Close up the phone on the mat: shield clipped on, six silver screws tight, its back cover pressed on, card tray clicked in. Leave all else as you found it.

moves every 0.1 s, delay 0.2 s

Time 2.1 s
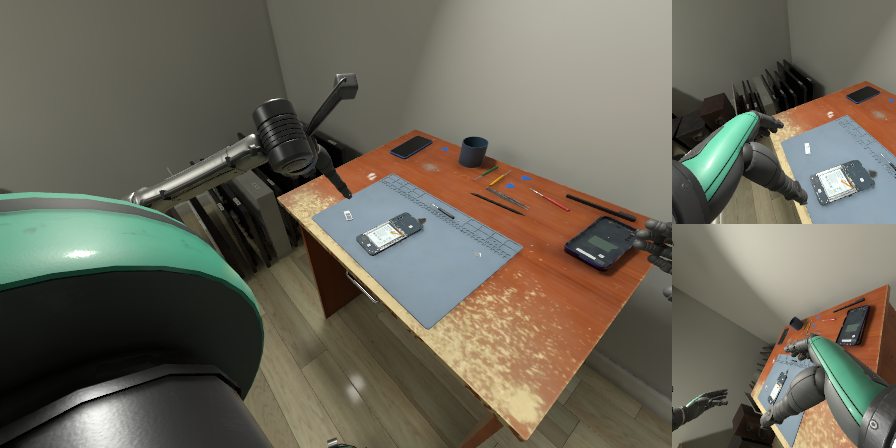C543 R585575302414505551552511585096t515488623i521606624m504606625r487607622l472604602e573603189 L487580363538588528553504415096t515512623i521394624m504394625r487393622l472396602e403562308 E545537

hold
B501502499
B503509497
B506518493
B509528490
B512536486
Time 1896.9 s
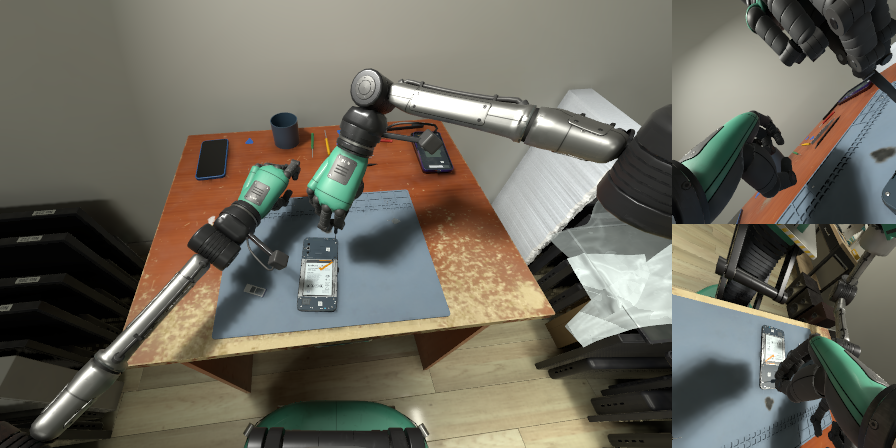C553 R504598327493599509466506406000t513538625i521548622m504554623r491533567l481534562e573537296 L479604356527564572461576448011t517471607i518435608m506457574r490460566l479460560e414592237 E500544

R501501500500498499500
R501501500500506499500
R501501500500506500500
R500500500500504500500
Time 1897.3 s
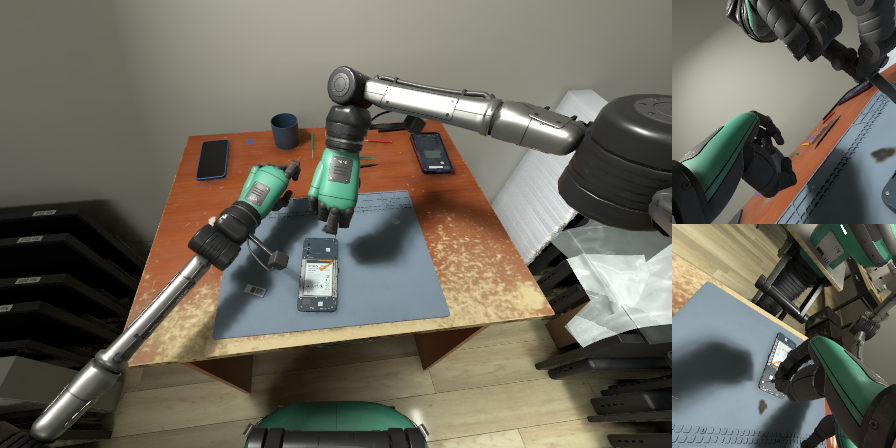C552 R504599328492599508483506402000t513538625i521548622m504554623r491533567l481534562e570537297 L479605357527564572461576448011t517471607i518435608m506457574r490460566l479460560e414592237 E500544

hold
hold
R500500500
hold
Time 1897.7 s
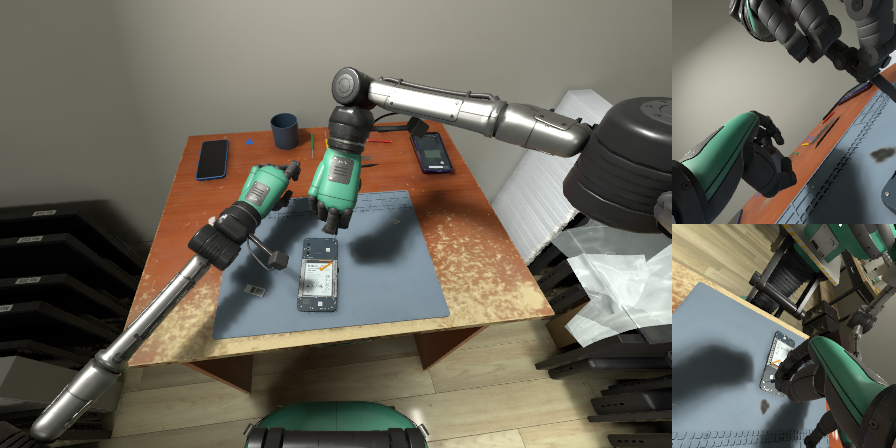C552 R504599328492599508479506402000t513538625i521548622m504554623r491533567l481534562e571537296 L479605356527564572461576448011t517471607i518435608m506457574r490460566l479460560e414592237 E500544

R500500500500502500500
R500500499500503500500
R500500499500503500500
hold
hold
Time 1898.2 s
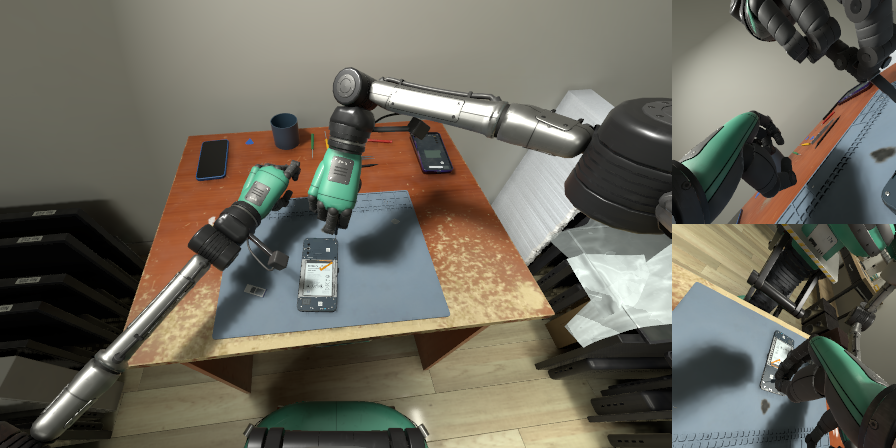C552 R504599327492599508476506403000t513538625i521548622m504554623r491533567l481534562e571537296 L479605356527564572461576448011t517471607i518435608m506457574r490460566l479460560e414592237 E500544

R500500500500502500500
R500500500500504500500
hold
hold
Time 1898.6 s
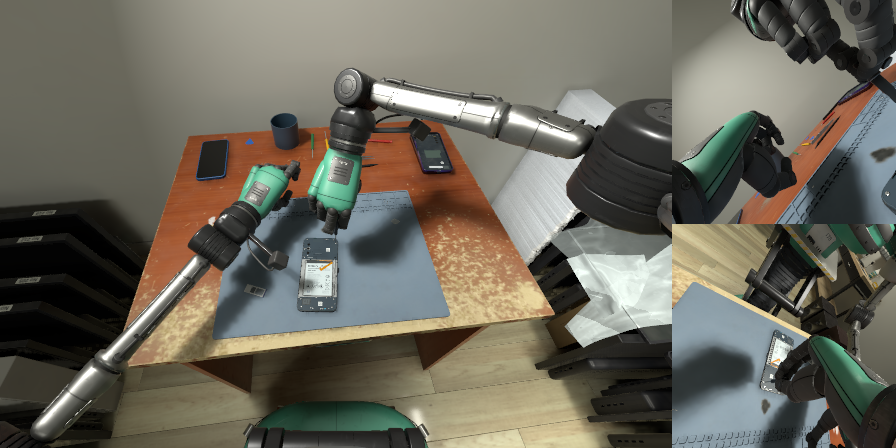C552 R504599328493599508473506404000t513538625i521548622m504554623r491533567l481534562e572538296 L479605356527564572461576448011t517471607i518435608m506457574r490460566l479460560e414592237 E500544

hold
hold
hold
R500499499500502500500
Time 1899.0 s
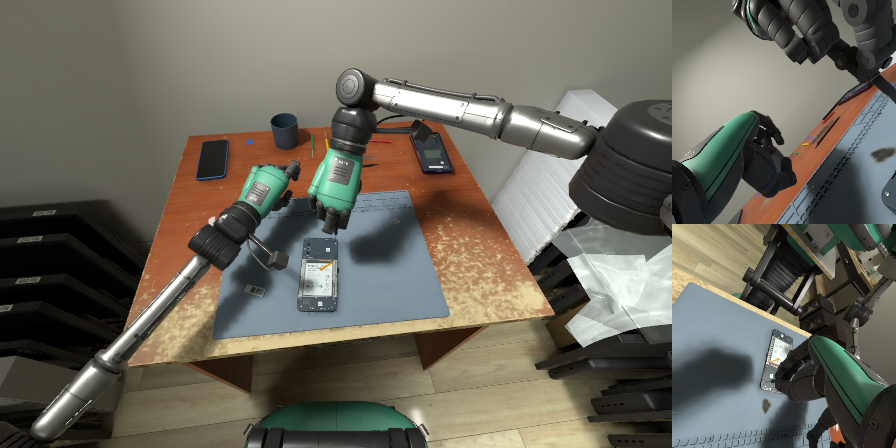C552 R504599328493599508472506404000t513538625i521548622m504554623r491533567l481534562e572538296 L479605356527564572461576448011t517471607i518435608m506457574r490460566l479460560e414592237 E500544

R500499499500504500500
hold
hold
R500500500500502500500
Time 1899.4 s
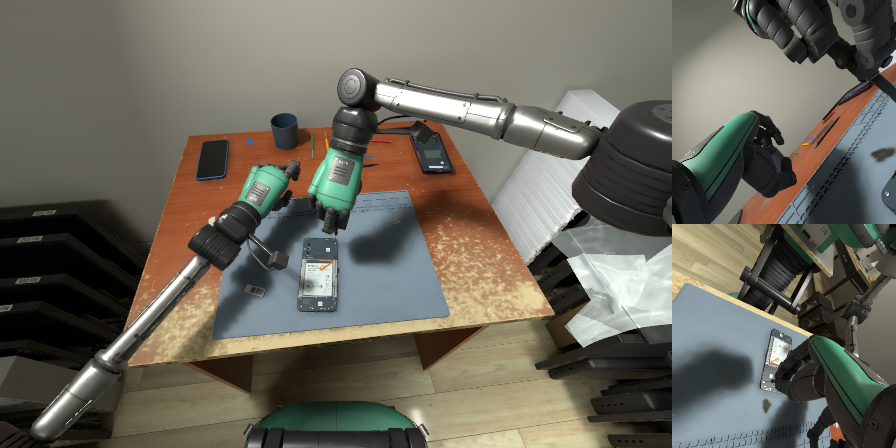C552 R504599327493599509469506405000t513538625i521548622m504554623r491533567l481534562e573538296 L479605356527564572461576448011t517471607i518435608m506457574r490460566l479460560e414592237 E500544

R500500500500504500500
hold
hold
R500500499500502500500
